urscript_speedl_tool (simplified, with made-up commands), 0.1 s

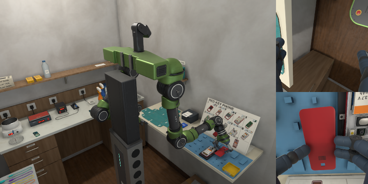R 559 999 1080, 3 100 -3, -59 4 81, 38, tips 0 -28 129, 12 27 131, -12 27 130. L -32 980 1382, 33 89 30, -66 45 -60, 126, tips 0 75 145, 12 -74 147, -12 -74 147. Base. Camera 1931, -2 41 91, 100 6 0

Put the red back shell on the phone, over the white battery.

right: speedl(in_tool([0.107, 0.114, -0.004, 0.00, 0.00, 0.00]), a=5)
right: rq_move(208)
right: set_thumb([0.000, 0.000, 0.000])
right: set_index([0.000, 0.000, 0.000])
right: set_middle([0.000, 0.000, 0.000])
left: speedl(in_tool([-0.002, 0.003, -0.002, 0.00, 0.00, 0.00]), a=5)
left: rq_move(0)
left: set_thumb([0.000, 0.000, 0.000])
left: set_index([0.000, 0.000, 0.000])
left: set_middle([0.000, 0.000, 0.000])
set_base([0.000, 0.000, 0.00])
